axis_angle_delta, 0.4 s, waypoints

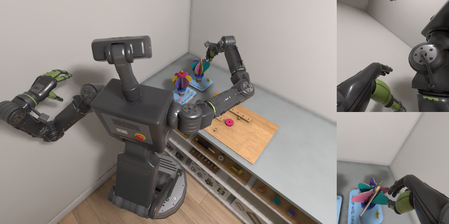R 640 -198 204, 2 16 -99, 90 42 8, 11, tips 15 33 124, 24 59 126, 7 60 125, -10 41 66, -22 39 60. L 11 344 374, 69 14 -71, -73 17 -66, 96, tips 15 12 123, 21 -106 124, 4 -106 125, -13 -107 122, -28 -104 102. Base. Camera -345 -292 879, 57 23 -79, 33 -94 -4

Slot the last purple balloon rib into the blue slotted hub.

right position: -4.4 -5.3 0.9; rotation: 0.01 0.15 0.99 9.9; thumb: 0.0 0.0 0.0; index: 0.0 0.1 0.0; middle: 0.0 0.0 0.0; ring: 0.0 0.0 0.0; little: 0.0 0.0 -0.1
left position: 0.0 0.0 0.0
base: 0.0 0.0 0.0
